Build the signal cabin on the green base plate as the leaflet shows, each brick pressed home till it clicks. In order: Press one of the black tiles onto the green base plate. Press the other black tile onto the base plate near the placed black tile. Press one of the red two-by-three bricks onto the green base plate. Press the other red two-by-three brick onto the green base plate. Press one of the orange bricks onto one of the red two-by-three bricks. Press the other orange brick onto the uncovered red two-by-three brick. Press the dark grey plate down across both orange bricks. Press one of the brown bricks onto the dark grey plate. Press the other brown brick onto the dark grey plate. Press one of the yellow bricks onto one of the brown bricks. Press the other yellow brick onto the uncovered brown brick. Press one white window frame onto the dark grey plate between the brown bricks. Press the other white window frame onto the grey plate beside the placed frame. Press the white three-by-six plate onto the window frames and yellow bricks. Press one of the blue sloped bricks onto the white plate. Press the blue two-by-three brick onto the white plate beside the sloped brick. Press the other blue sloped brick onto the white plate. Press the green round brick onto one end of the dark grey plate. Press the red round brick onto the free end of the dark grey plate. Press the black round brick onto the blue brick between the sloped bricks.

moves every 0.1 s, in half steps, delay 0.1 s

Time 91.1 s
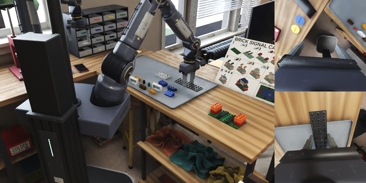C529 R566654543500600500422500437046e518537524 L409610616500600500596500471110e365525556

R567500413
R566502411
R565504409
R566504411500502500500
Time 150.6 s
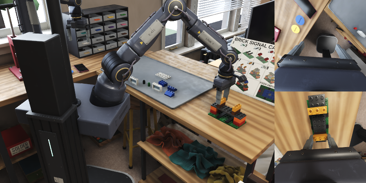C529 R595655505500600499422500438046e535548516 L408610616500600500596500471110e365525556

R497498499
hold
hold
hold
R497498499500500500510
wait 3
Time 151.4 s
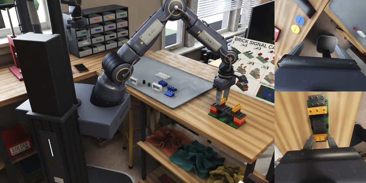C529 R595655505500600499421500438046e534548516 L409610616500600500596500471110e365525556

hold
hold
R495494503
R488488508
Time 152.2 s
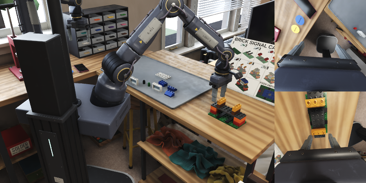C529 R589653511500600500422500438056e528542517 L409610616500600500596500471110e365525556

R420494569500496500500
R418496570
R418498570500498500500
R418500570500498500500
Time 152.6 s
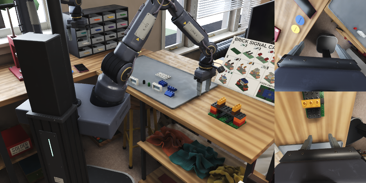C529 R575652523500600499423500437056e520537519 L409610616500600500596500471110e365525556

R418504570501496502500
R418504570
R417504573
R418506570500498500500
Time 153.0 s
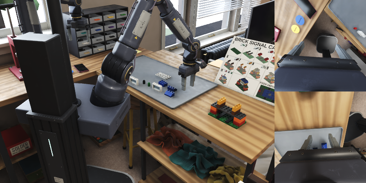C529 R558652538500600500424500435056e512533522 L409610616500600500596500471110e365525556

R420508569502496499500
R418510570
R418512570501496502500
R422514568
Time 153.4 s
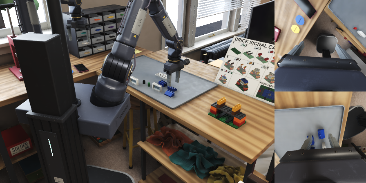C529 R539655555501600500425500434056e502531530 L409610616500600500596500471110e365525556

R426516564500498500500
R438518552
R454518538
R473516522
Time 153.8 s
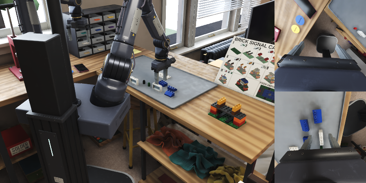C529 R525658568501600499426500433056e495533539 L408610616500600500596500471110e365525556

R485512511
hold
hold
hold
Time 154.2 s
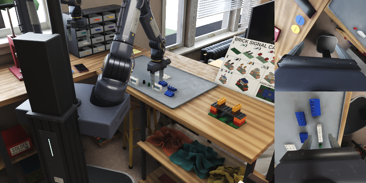C529 R523661570500600500426500433056e495534541 L408610616500600500596500471110e365525556

hold
hold
R501500497
hold
hold
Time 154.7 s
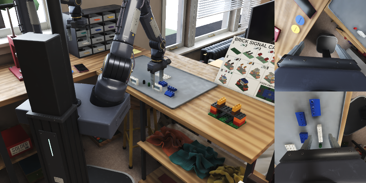C529 R523661570500600500426500433056e495534541 L408610616500600500596500471110e365525556

hold
R499504498
R499512498
R501520497
R502526499
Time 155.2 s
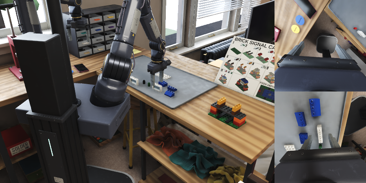C529 R523663570500600500426500433056e496535542 L408610616500600500596500471110e365525556

R500522500
R499516498
hold
R499502498
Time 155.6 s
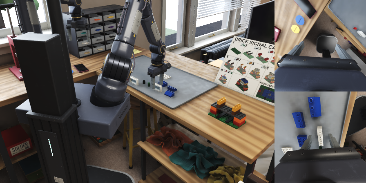C529 R523667570500600500426500433056e498538545 L408610616500600500596500471110e365525556

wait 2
R499498498500500500460
R499498498500500500460
R499498498500500500460
R499498498500500500460
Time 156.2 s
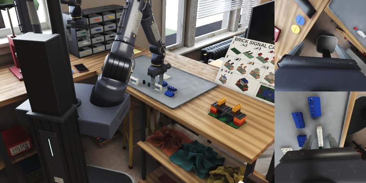C529 R523667570500600500426500433038e498538546 L408610616500600500596500471110e365525556

R499498498500500500462
hold
hold
hold
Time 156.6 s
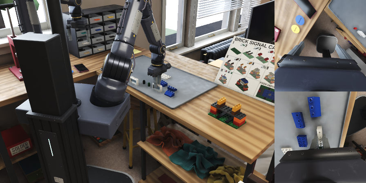C529 R523667570500600500426500433014e498538545 L408610616500600500596500471110e365525556

R501498497
R505488496
R509476491
R525460474
R545452459
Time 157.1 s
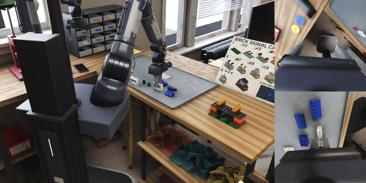C529 R526663568500600500426500433014e498535541 L408610616500600500596500471110e365525556

R564450443500502500500
R574454436
R579458429500502500500
R579462429500502500500
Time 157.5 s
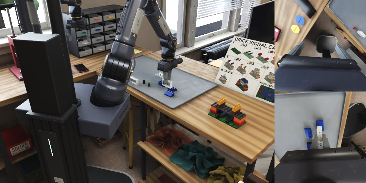C529 R538654557500600500426500433014e501531532 L408610616500600500596500471110e365525556

R579466429500504500500
R580470431
R583472427
R583474427499502498500
